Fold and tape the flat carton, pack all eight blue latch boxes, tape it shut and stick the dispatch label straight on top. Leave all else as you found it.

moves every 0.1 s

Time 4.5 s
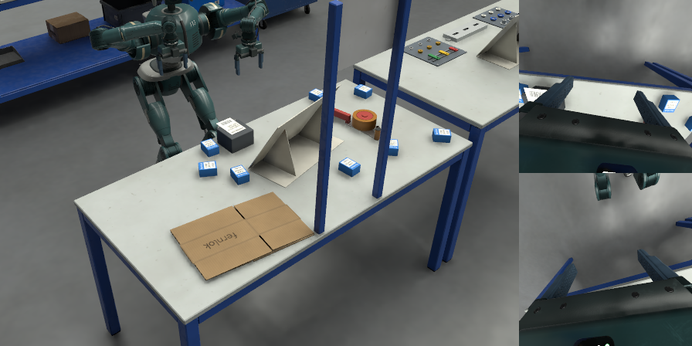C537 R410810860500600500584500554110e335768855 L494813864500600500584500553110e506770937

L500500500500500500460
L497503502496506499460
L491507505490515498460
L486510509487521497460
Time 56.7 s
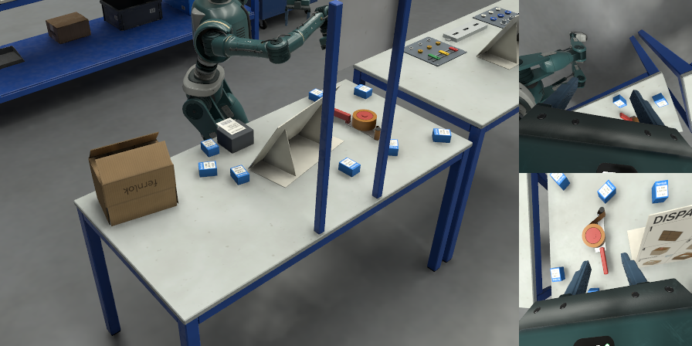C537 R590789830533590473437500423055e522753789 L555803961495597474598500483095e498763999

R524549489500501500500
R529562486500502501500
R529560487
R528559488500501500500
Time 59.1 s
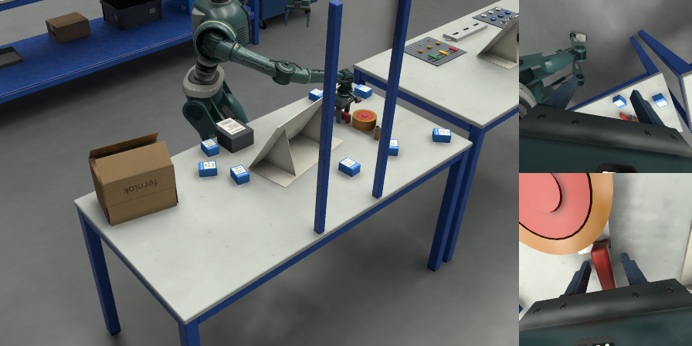C537 R599862835500600500435500424055e529789813 L555803961495597474598500483095e498763999

R500500500500500500460
R500500500500500500460
R500500500500500500460
R500500500500500500460
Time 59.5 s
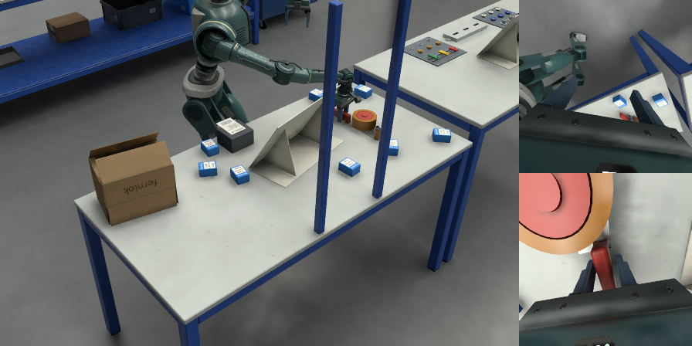C537 R599862835500600500435500424031e529789813 L555803961495597474598500483095e498763999

hold
hold
hold
hold
R500486500 L508495476501498500500
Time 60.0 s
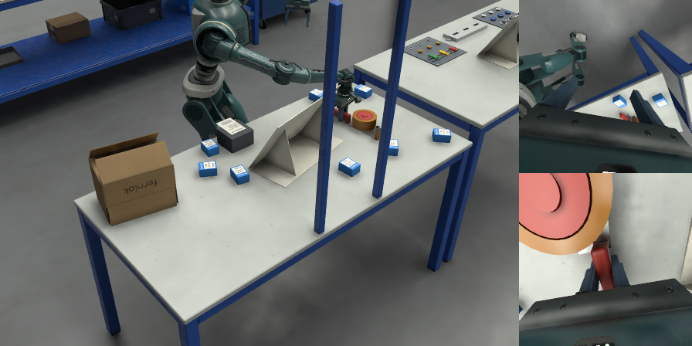C537 R599862835500600500435500424021e529789813 L555803961495597474598500483095e498763999

R500471500 L516489452503496500500
R504462498500502498500 L520487440503496500500
R506461496500504497500e500480485 L520487441503495499500
R510459492501508494500e499480482 L519487442503495500500
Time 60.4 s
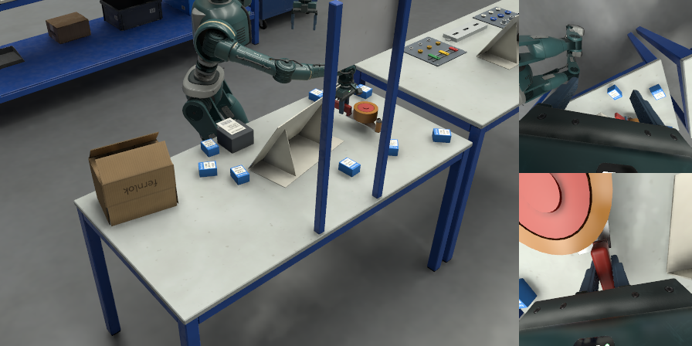C537 R599849835501600501433501426021e529783807 L562798939497598478599501489095e521764999

R514460487502513491500e495483478 L519487442503495500500
R518460481503519487500e493484474 L519487440502496499500e547489453
R522459478504523485500e492484474 L519487441502496499500e543487452
R523457476506525484500 L519487442503495499500e537486447
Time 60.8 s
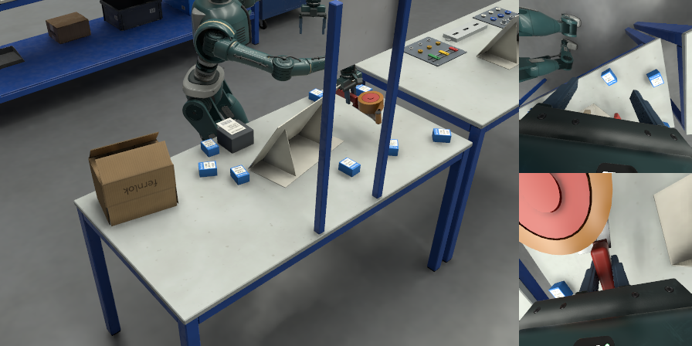C537 R607832827517598503417516446021e527776798 L570793914498598482600501495095e541760989

R522457475507525483500 L520487442503495500500
R520456474509525483500 L520487441502495500500
R518457475510524483500 L519487442502496499500
R516455475511523483500 L519487442503496499500
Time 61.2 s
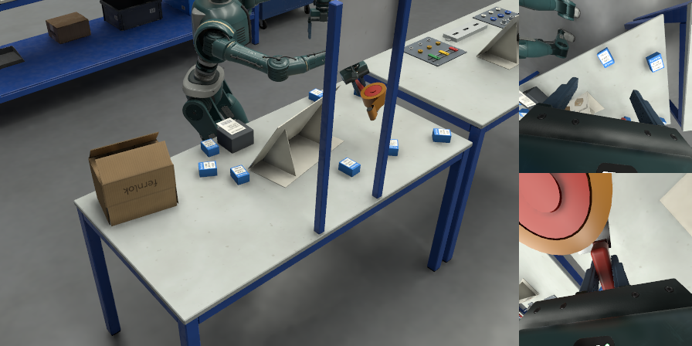C537 R615814816541591504411542483021e522772788 L578787889499599487600501502095e553754963

R514455476513523483500 L519487442503495499500
R511455476514522483500 L520487442502495499500e501483432
R508454477515521483500 L519488446502496499500e494483433
R505453477517519483500 L511492466
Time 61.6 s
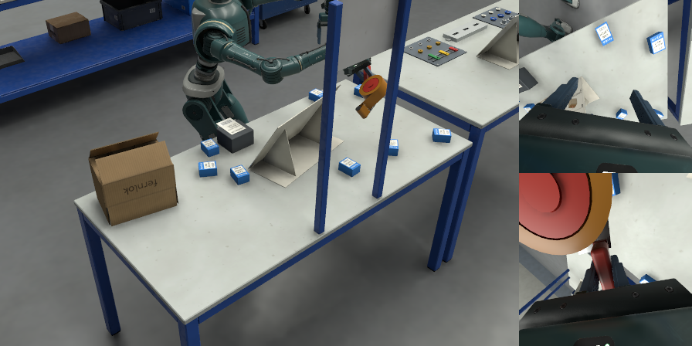C537 R620795806564577505425562523021e515770779 L586782864500600492600501509095e553747933

R503453478518518483500 L504497488
R500453480519517483500e480498481
R496451482519515483500e480498482
R492450480521513483500e478500482
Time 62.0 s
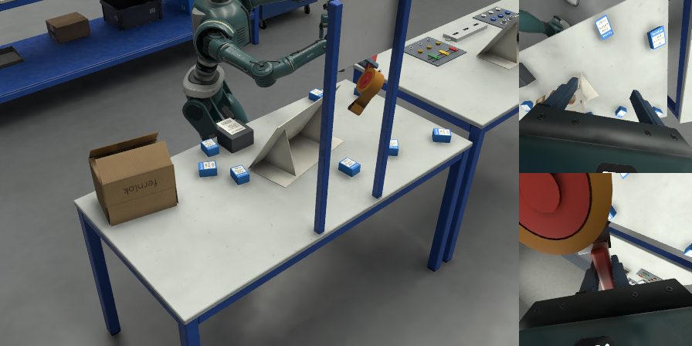C537 R620776797582556505452565558021e507769771 L587781861501600492600500510095e552746929

R489450482522512483500e479501484
R485450484523510483500
R481448487523508483500
R477448488524506483500
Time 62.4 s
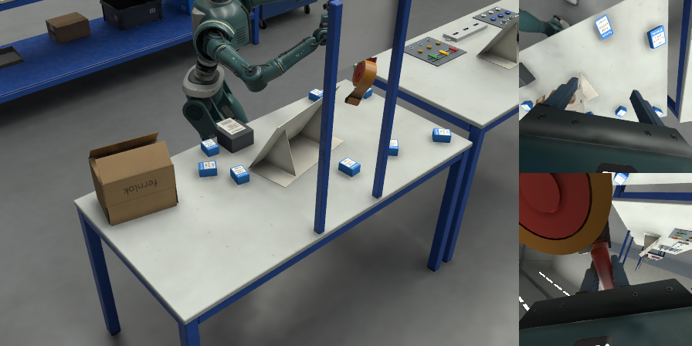C537 R614754790595531507478549585021e498771765 L587781861501600491600500510095e552746930

R473447489525504483500
R469446491525501483500
R469449493523500484500
R480467497514500490500
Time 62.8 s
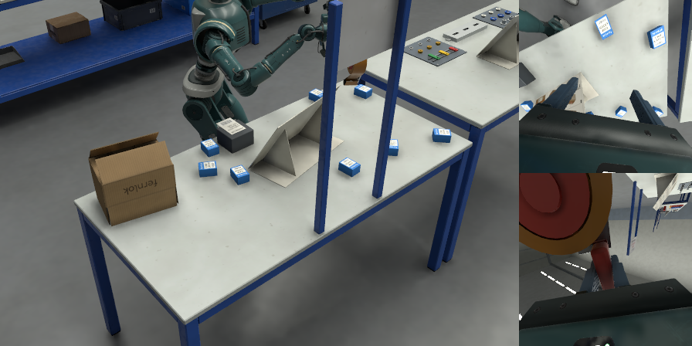C537 R602732786599504510489518598021e488772760 L587781861501600491600500510095e552746930

R493488499
hold
R501500500500500500500
hold
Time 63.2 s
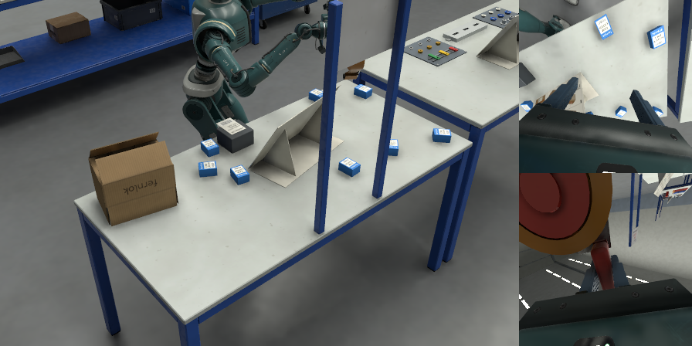C537 R600730786599500510490513599021e487773760 L587781861501600491600500510095e552746930

hold
B500499499
B498497493
B495491481
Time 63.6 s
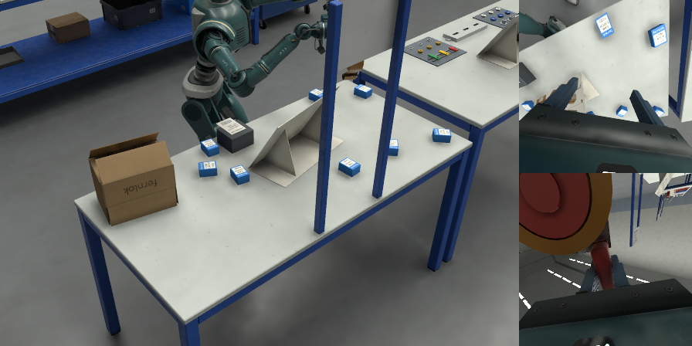C537 R599730784600500509491513599021e486773759 L586781859500600491600500508095e552746929

B491485466
R497499497499500499500 B488479453
B485475442
B482471435
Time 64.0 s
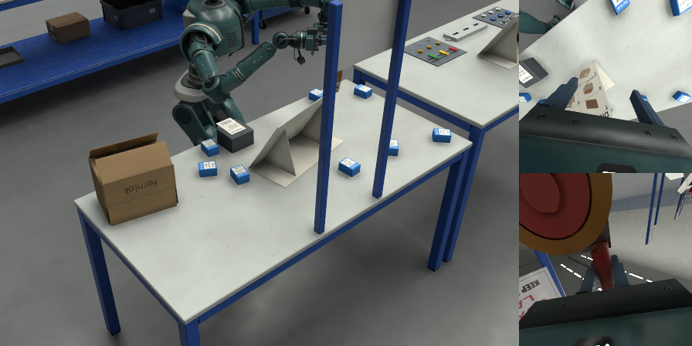C537 R574730756600500494506514599021e462773749 L573781832499600491600500494095e550746909

B480468428
B479467425
B479467424
B480469427
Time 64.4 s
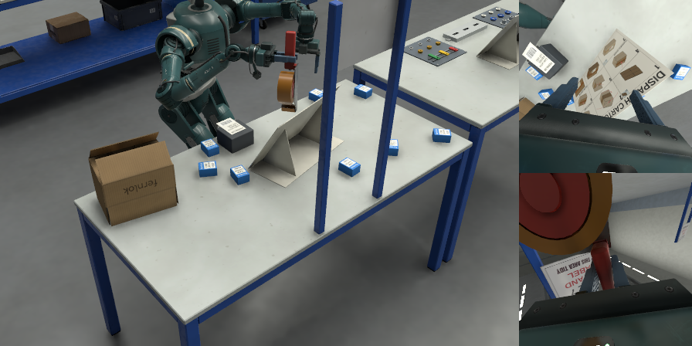C537 R529730721596500472528514595021e420773740 L545781795497600492596500472095e541746876

B481471431
B484474440
B487478450
B490483462
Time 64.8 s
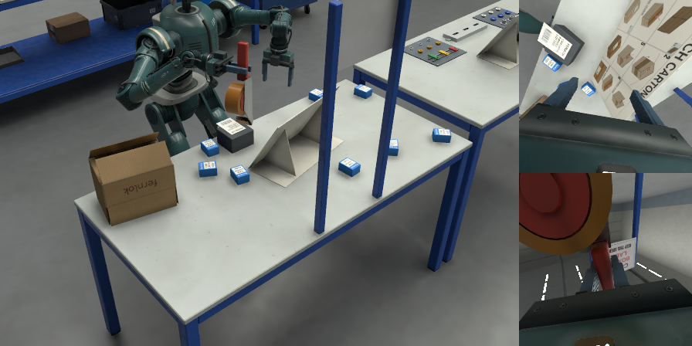C537 R491730702590500456543514589021e384773739 L519781773496600493590500456095e527746851

B493489475
B497495488
B500497492
B502493485
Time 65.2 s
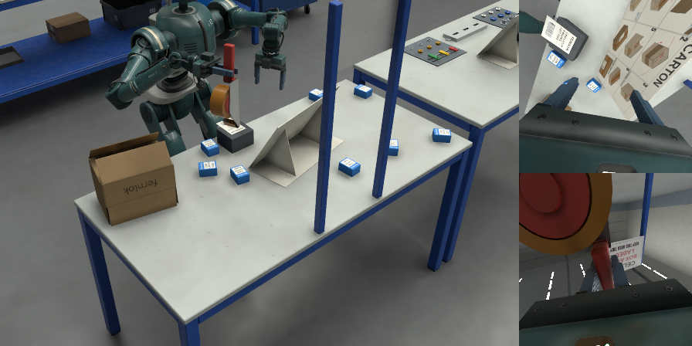C537 R482729699588500453547514587021e374773740 L513781768496600492588500452095e523746845

B502486473
B501479460
B501474450
B501470441
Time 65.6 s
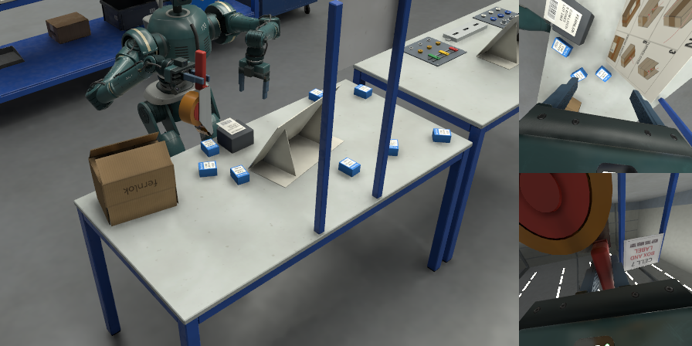C537 R455730685581500442558514581021e355773740 L494781750495600493581500442095e515746828

B501467435
B501464431
B502463430
B502464430
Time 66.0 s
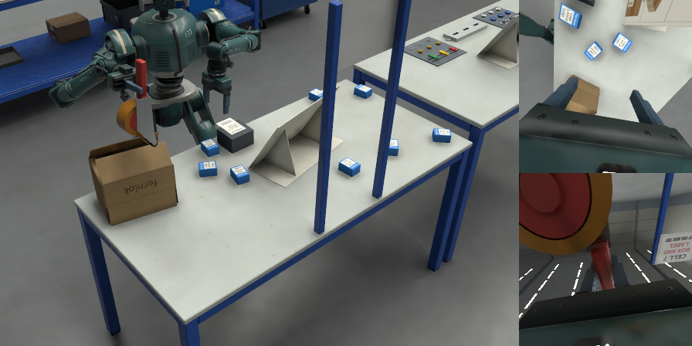C537 R406730671568500427573514567021e321773745 L458781727494600494568500426095e495746799

B501466432
B501468437
B501472444
B501476453
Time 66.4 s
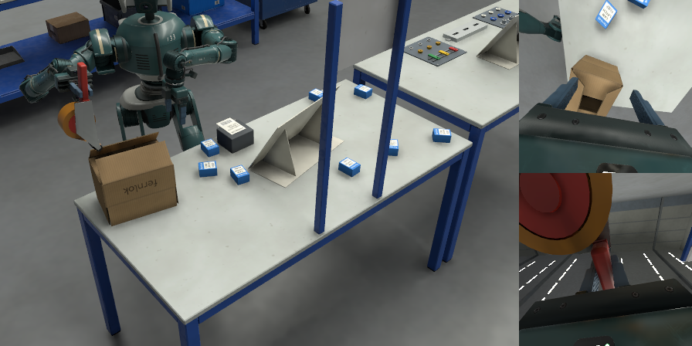C537 R367730667555500417583514555021e291773755 L427781714493600496555500416095e472746776

B501481463
B501487475
B501494487
hold
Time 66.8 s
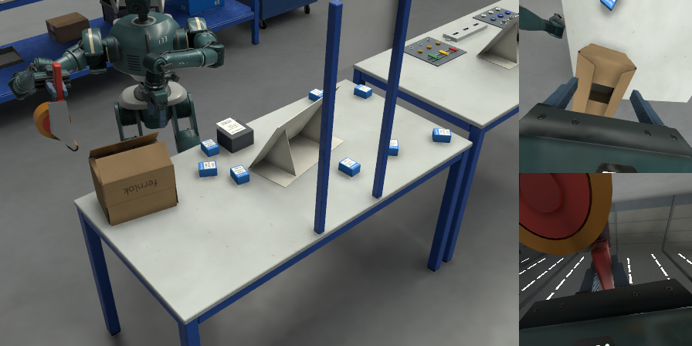C537 R346730668548500412587514548021e278773762 L411781709493600496548500412095e461746768

hold
hold
hold
hold
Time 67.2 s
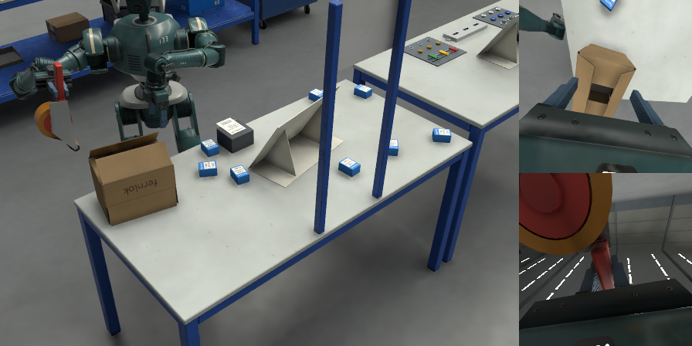C537 R347730668548500412587514548021e279773762 L411781709492600496548500412095e461746768

hold
R500502501
R499517502
R499534504
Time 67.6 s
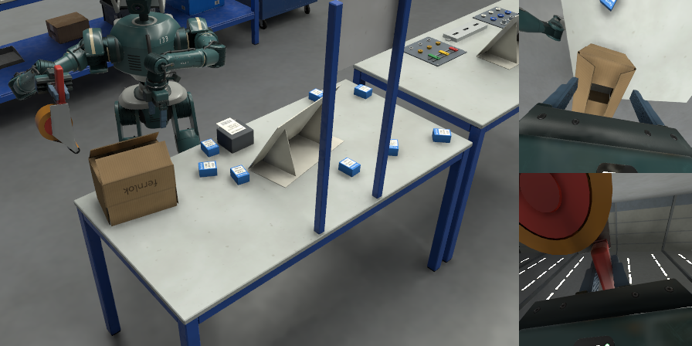C537 R347735668548500412587514548021e278774763 L411781709492600496548500412095e461746768

R498543504
R498540505500501501500
R499524503
R500508502
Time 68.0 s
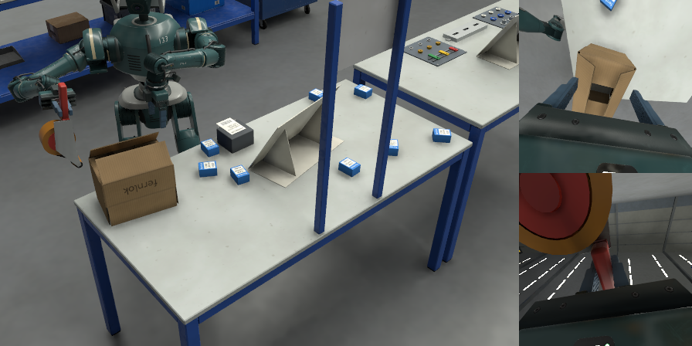C537 R346748669547500412587514547021e274780769 L411781709492600496548500412095e461746768

hold
hold
R500502501499500500500 L492505496496501507500
R499506502498501500500 L485510493492501514500
R499508502498501499500 L482513491491502517500
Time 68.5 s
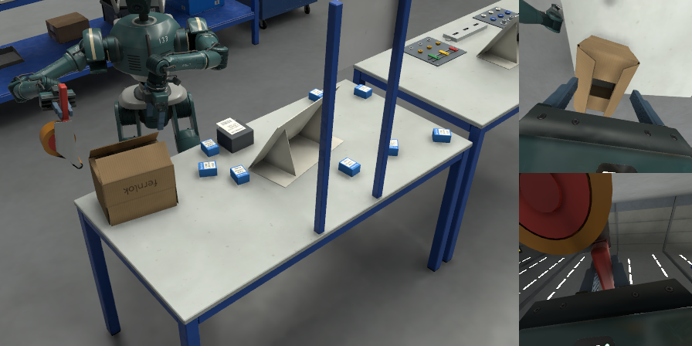C537 R346750670547499412588514546021e274781770 L408783708483598491547500412095e464750768

R499507503498501499500 L482512491491502517500
R499507503498501499500 L481511491491502517500
R499507503498501500500 L482511491491502518500
R500510502498501500500 L484512492492501517500
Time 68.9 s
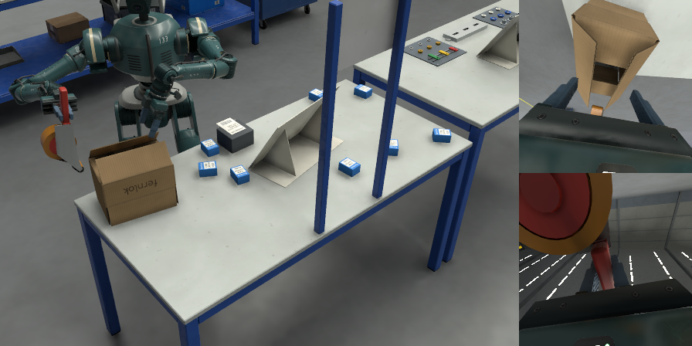C537 R345754671545496411589514544021e273784772 L400788704458589480544500410095e471760769

R501514503 L486515493493501514500
R504524504499501500500 L490521496495501509500e508521504
R506532504 L495528498497501504485e505518503
R508532504 L499529500499500501500e504515503
